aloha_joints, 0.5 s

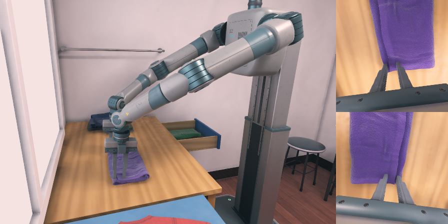R joints 60 11 -89 45 69 -62 -51, 729 -133 795, 8 0 -100, 100 -1 8, 28. L joints 68 8 -113 43 89 -53 -49, 729 115 796, 8 0 -100, -100 1 -8, 28. Torso joints 896. Base. Camera 800 985 1335, -30 -91 -28, -95 30 3
[1.192, 0.136, -1.976, 0.757, 1.561, -0.924, -0.855, 0.22, 1.054, 0.199, -1.556, 0.785, 1.197, -1.087, -0.885, 0.22, 0.896, 0.000, 0.000, 0.000]

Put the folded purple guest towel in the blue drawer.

[1.191, 0.133, -1.997, 0.756, 1.470, -0.823, -0.782, 0.22, 1.062, 0.198, -1.601, 0.787, 1.137, -0.976, -0.827, 0.22, 0.897, 0.000, 0.000, 0.000]
